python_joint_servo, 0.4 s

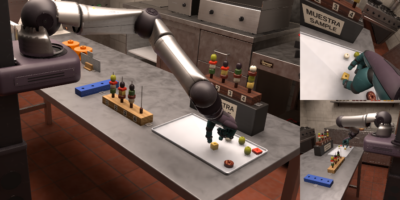R joints 10 96 -68 83 132 80 -93, 502 -340 45, 3 21 -98, 99 -14 0, 17, tips 15 25 124, 15 69 126, 6 44 74, -10 40 66, -21 39 59. Torso joints 858. Base. Camera -319 -1090 657, 54 74 -41, 82 -57 5
arm.servo_j([0.166, 1.674, -1.192, 1.446, 2.306, 1.392, -1.630])
arm.gripper.move(0.017)
arm.move_thumb(0.015, 0.025, 0.124)
arm.move_index(0.015, 0.069, 0.126)
arm.move_middle(0.006, 0.044, 0.074)
arm.move_ring(-0.010, 0.040, 0.066)
arm.move_little(-0.021, 0.039, 0.059)
torso.move(0.858)
base.move(0.000, 0.000, 0.000)

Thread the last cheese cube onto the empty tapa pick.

arm.servo_j([0.178, 1.712, -1.172, 1.414, 2.335, 1.368, -1.642])
arm.gripper.move(0.010)
arm.move_thumb(0.015, 0.029, 0.124)
arm.move_index(0.015, 0.063, 0.126)
